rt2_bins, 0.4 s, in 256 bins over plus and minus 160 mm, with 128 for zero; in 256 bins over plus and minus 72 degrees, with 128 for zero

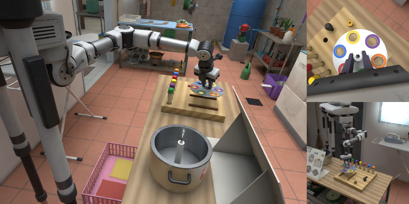R 841 -308 146, 46 -5 -88, -11 -99 0, 25. Base. Camera -50 -595 570, 70 48 -52, 60 -80 7

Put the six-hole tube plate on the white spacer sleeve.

0 115 124 199 128 128 107 221 128 128 128
